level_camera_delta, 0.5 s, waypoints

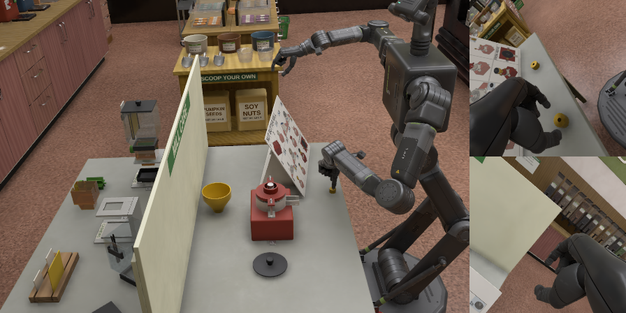R 144 772 2054, -50 87 -3, -86 -50 -4, 22, tips 15 21 124, 15 73 125, 7 43 74, -10 40 66, -22 39 60. L 318 1083 1621, 0 100 0, -4 0 -100, 25, tips 15 -19 124, 15 -74 126, 6 -43 74, -10 -41 66, -22 -39 60. Base. Camera 1133, -3 50 86, 100 7 0

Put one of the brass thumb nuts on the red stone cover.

R500500500500500500501t500500500i500500500m500500500r500500499l500500500 L500534501500500500499t500500500i500500500m500500500r500500500l500500500 B500500500
